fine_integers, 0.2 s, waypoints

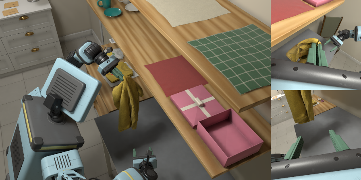R 471 -288 276, 30 88 -37, 95 -32 0, 70. L 491 -17 553, 43 -79 -42, -88 -48 0, 3. Base. Camera 157 -948 1449, 28 65 -71, 91 -42 -2
47126,-28816,27595,-17566,-12694,-11956,6973,49060,-1688,55272,19537,-11551,12386,307,0,0,0

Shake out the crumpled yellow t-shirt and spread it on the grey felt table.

47191,-28726,27561,-17574,-12699,-11944,6973,49387,-1539,51066,19517,-11479,12425,303,9,-8,1
